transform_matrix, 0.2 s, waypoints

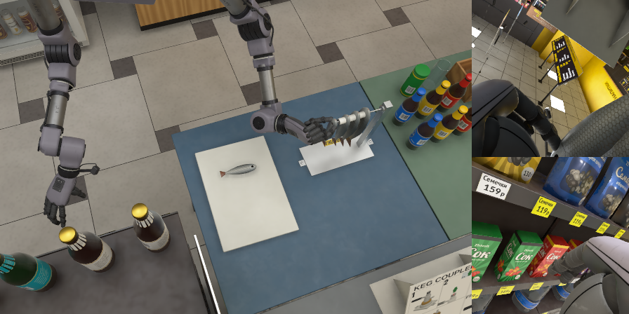R 525 -173 45, 21 -1 -98, 89 -40 20, 96, tips 15 -12 123, 26 105 124, 5 106 125, -16 106 122, -40 102 103. L 283 654 270, -29 89 36, -95 -23 -19, 7, tips 15 -30 124, 21 -59 125, 5 -45 62, -12 -43 56, -28 -40 51. Base. Camera 913 346 1340, -42 1 -91, -4 100 3
right matrix: 0.393 0.894 0.213 0.525 0.916 -0.401 -0.008 -0.173 0.079 0.199 -0.977 0.045; gripper: 0.096; thumb: 0.015 -0.012 0.123; index: 0.026 0.105 0.124; middle: 0.005 0.106 0.125; ring: -0.016 0.106 0.122; little: -0.040 0.102 0.103
left matrix: 0.084 -0.954 -0.287 0.283 0.399 -0.232 0.887 0.654 -0.913 -0.189 0.361 0.270; gripper: 0.007; thumb: 0.015 -0.030 0.124; index: 0.021 -0.059 0.125; middle: 0.005 -0.045 0.062; ring: -0.012 -0.043 0.056; little: -0.028 -0.040 0.051
base: 0.000 0.000 0.000

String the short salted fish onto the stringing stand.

left matrix: 0.083 -0.954 -0.287 0.278 0.399 -0.232 0.887 0.665 -0.913 -0.189 0.361 0.270; gripper: 0.000; thumb: 0.017 -0.041 0.121; index: 0.020 -0.048 0.121; ring: -0.012 -0.042 0.056; little: -0.027 -0.039 0.051
